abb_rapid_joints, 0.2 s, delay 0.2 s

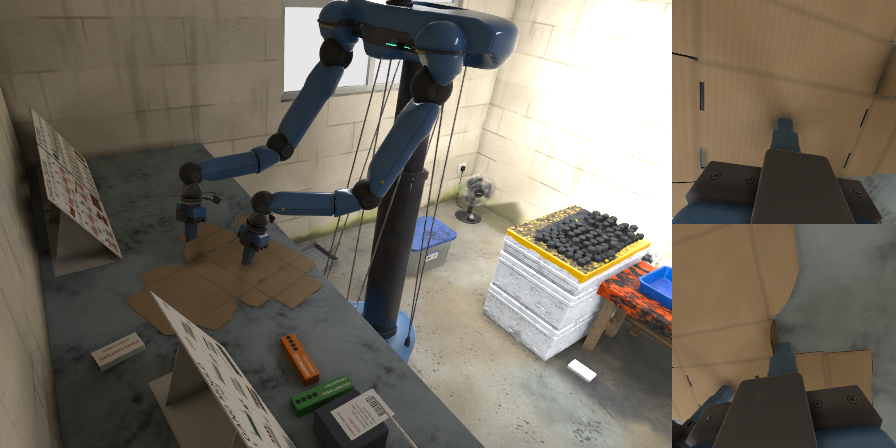R joints 1 30 61 10 -81 -16, 645 -182 905, 17 17 -97, 26 -96 -12, 0. L joints -32 16 73 0 -75 49, 512 -55 857, 22 -13 -97, 26 -95 18, 0. Torso joints 785. Base. Camera 1040 1020 1739, -55 -66 -52, -79 60 8
T_ROB_R: MoveAbsJ [0.6,29.8,61.0,10.2,-81.3,-16.0], vmax, fine, tool0;
T_ROB_R: g_MoveTo 0.0;
T_ROB_L: MoveAbsJ [-32.2,16.5,72.9,-0.4,-75.0,48.7], vmax, fine, tool0;
T_ROB_L: g_MoveTo 0.0;
Set_torso [785.4];
Set_base [0.0,0.0,0.0];

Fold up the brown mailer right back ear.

T_ROB_R: MoveAbsJ [2.3,33.0,48.2,26.2,-77.5,-20.2], vmax, fine, tool0;
T_ROB_R: g_MoveTo 0.3;
T_ROB_L: MoveAbsJ [-32.1,16.9,70.4,-0.6,-73.1,48.8], vmax, fine, tool0;
Set_base [0.0,-0.1,0.0];
